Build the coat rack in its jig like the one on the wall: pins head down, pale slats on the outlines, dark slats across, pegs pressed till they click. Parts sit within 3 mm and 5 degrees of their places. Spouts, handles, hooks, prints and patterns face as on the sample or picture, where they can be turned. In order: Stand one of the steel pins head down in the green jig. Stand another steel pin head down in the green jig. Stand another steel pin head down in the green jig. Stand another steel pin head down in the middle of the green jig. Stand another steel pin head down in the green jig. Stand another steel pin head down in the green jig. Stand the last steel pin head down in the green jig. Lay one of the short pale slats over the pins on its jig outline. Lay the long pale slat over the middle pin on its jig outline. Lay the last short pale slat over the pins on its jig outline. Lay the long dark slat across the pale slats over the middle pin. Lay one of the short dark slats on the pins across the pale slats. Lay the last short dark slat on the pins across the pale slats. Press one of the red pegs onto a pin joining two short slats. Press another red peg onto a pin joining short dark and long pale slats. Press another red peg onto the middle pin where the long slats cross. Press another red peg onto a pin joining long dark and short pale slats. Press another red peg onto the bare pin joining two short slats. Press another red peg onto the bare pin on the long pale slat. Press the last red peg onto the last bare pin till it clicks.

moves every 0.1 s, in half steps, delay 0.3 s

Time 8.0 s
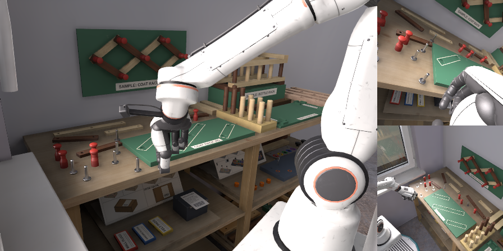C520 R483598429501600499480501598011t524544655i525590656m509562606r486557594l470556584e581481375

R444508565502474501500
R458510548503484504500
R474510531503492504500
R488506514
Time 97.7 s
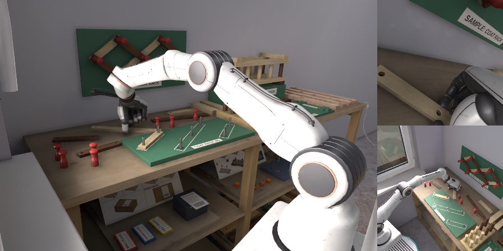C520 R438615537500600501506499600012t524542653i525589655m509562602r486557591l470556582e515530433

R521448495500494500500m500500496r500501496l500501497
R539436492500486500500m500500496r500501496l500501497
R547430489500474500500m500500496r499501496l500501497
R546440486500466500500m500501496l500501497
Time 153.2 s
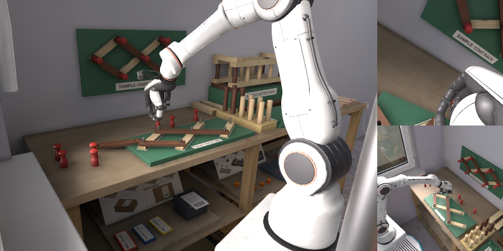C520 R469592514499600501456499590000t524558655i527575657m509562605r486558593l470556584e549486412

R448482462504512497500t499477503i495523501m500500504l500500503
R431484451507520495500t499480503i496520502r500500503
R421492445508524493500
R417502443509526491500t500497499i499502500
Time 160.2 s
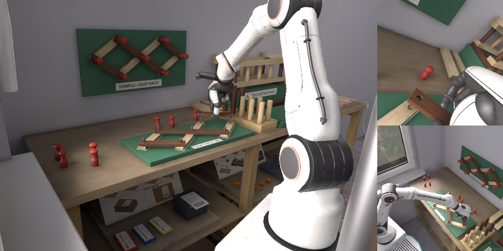C520 R531599551500600501495499600012t525543654i525589656m509564589r486561579l469559572e560490427

R501514498
R500520496
R501526498
R501526498
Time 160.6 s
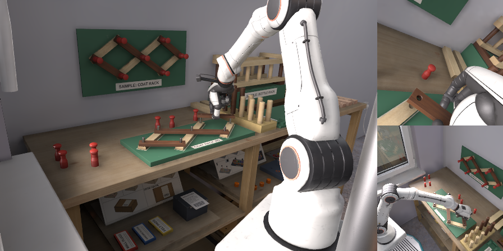C520 R531601552500600501493499600012t525543654i525589656m509564589r486561579l469559572e560491428

R501520498
R499510497
hold
hold
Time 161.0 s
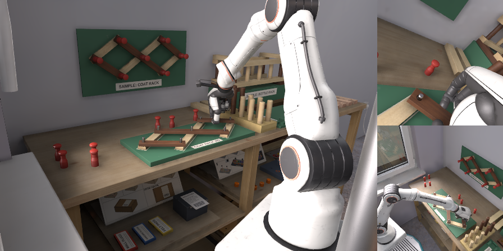C520 R531607552500600501493499600012t525543654i525589656m509564589r486561579l469559572e560492430

hold
R501500498t501515494i503483492
Rt500505499i501494498
Rt500499500i500501500
Rt500499500
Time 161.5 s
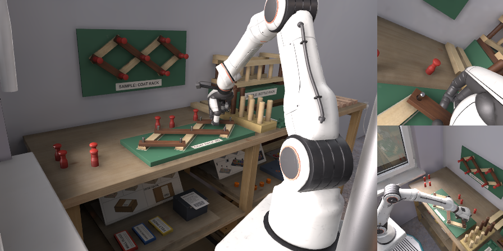C520 R531608551500600501493499600012t525543654i525589656m509564589r486561579l469559572e560492430

Rt500499500i500502500
R501498498t500498500i500502500
R501486498t499494501i499506500m500499502r500499502l500499502
R499468502t499495500m500499508r500496504
R493446508501500498500t499498500m500499508r500498508l501497507
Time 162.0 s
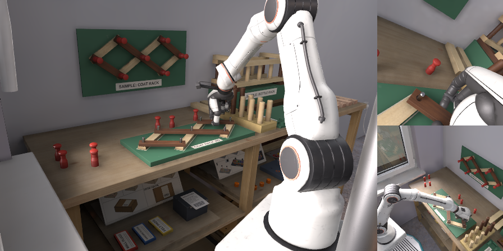C520 R531608551500600501493499600015t525541654i525591657m509564589r486561579l469559572e560492430

R488434514502498496500m500500509r500499506l501498505
R477434529504498497500m500500508r500500504
R468446542504498497500m500500506r500500503l501500502
R460470553503496495500m500500504r500500503l501500502
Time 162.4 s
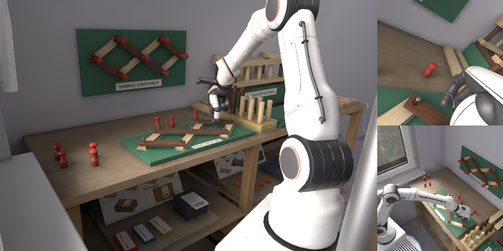C520 R531602552501600501493499600022t524536655i524597657m509562596r486557584l469557576e560491429

R459492555503496495500r500500503l500500502
R466506545r500500503l500500502
R477506529r500500503l500500502
R490504515l501500503
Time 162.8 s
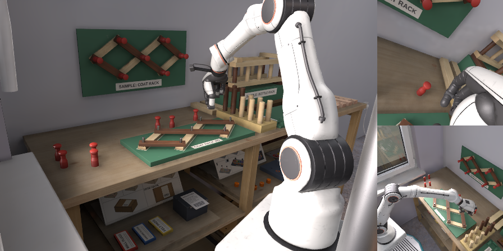C520 R524591561503600504491497600022t524536655i524597657m509562605r486558590l470556580e557493432

hold
hold
hold
hold
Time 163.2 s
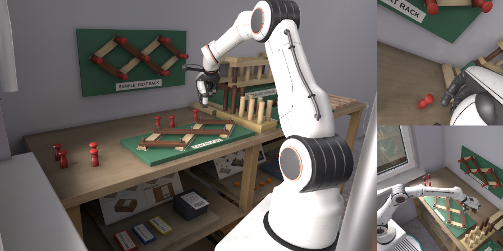C520 R519592569505600504490497599022t524537655i524597657m509562605r486558593l469556583e554499439

hold
Rt500499501i500501502m499500501
Rt500491511i500512513m499501516
Rt500475521i501530521m498513544
Rt499458518i505543515m499553564
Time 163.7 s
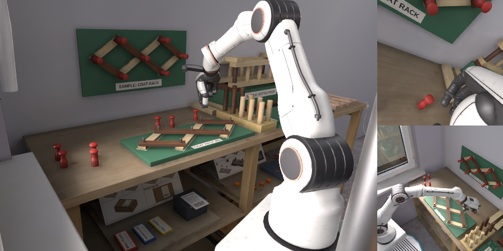C520 R519592569504600504490496599022t524536655i524597657m509562605r486558593l470556584e554498439

Rt499460508i509534505m501582550
Rt498476500i507517499m502569522
Ri505505499
Rt499497499m501510500
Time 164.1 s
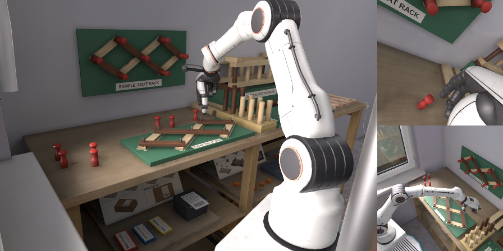C520 R519592569504600505490496599095t523501677i527638678m507596668r486558593l470556584e554498439

hold
Rt500506501i501497500m500493500
Rt500513502i500491500m500488500
Rt500515501i500493499m500489500
